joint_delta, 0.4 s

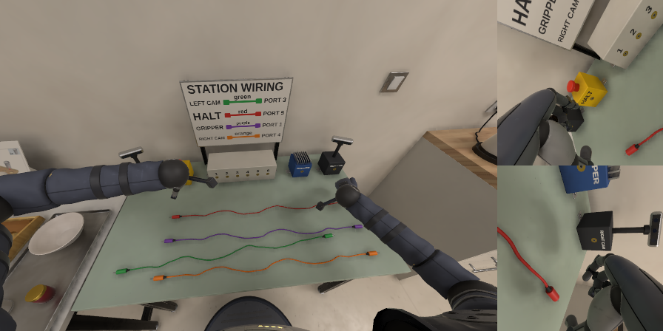R joints 9 50 -25 103 -4 -73 23, 507 -475 55, -3 -67 -74, 100 -5 0, 37, tips 15 10 115, 15 81 113, 6 44 74, -10 40 66, -22 39 59. L joints 84 45 -100 118 37 -92 70, 519 223 175, 0 42 -91, -100 0 0, 43, tips 16 -14 110, 15 -101 125, 6 -44 75, -10 -41 66, -21 -39 60. Torso joints 747. Base. Camera 131 -7 661, 70 -6 -71, -8 -100 0

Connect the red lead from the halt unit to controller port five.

R495491495483485516509488t500509492i501492495m500500500r500500500l500500500 L408464411435361508538478t502484493i500519503m500500497r500500497l500500497 T501 B500500500
